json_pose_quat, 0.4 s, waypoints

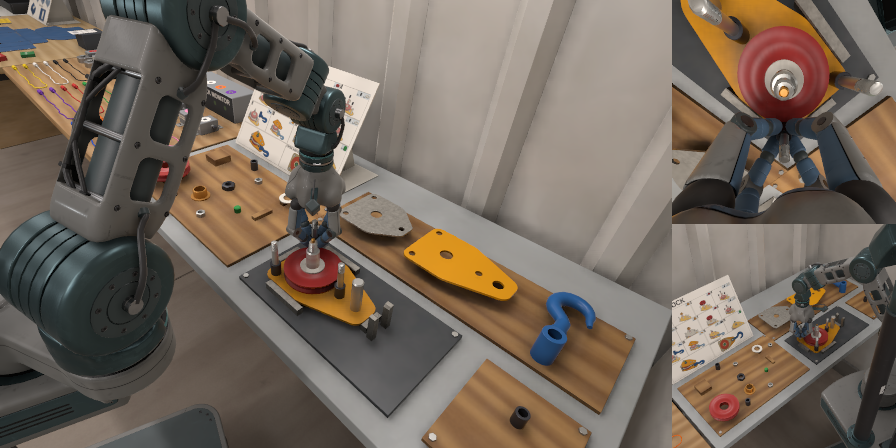R 505 91 52, 0 0 -100, -31 95 0, 14, tips 0 -16 157, 17 0 157, 0 16 158, -16 0 157. Base. Camera 252 -461 540, 38 70 -60, 90 -44 5
{"arm": {"position": [0.505, 0.091, 0.052], "rotation": [0.001, -0.157, 0.988, 0.000], "gripper": 0.014, "thumb": [0.000, -0.016, 0.157], "index": [0.017, 0.000, 0.157], "middle": [0.000, 0.016, 0.158], "ring": [-0.016, 0.000, 0.157]}, "base": [0.000, 0.000, 0.000]}

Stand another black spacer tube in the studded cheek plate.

{"arm": {"position": [0.505, 0.091, 0.070], "gripper": 0.033, "thumb": [0.000, -0.028, 0.157], "index": [0.029, 0.000, 0.157], "middle": [0.000, 0.029, 0.157], "ring": [-0.028, 0.000, 0.157]}}
